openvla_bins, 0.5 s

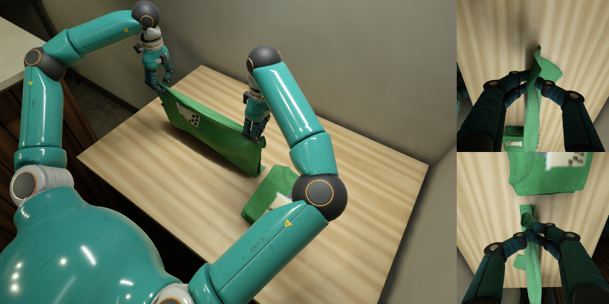R 79 -46 774, 2 62 79, -59 64 -49, 0, tips 0 -6 143, 12 6 145, -12 6 145. L -217 -216 916, 0 62 79, 60 -63 49, 1, tips 0 10 143, 12 -8 145, -12 -9 145. Base. Camera 1578, -2 -62 -78

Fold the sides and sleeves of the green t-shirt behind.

123 143 135 128 128 128 0 128 128 128 128 128 128 128 128 128 121 145 133 128 117 137 0 128 128 128 128 128 128 128 128 128 128 128 128
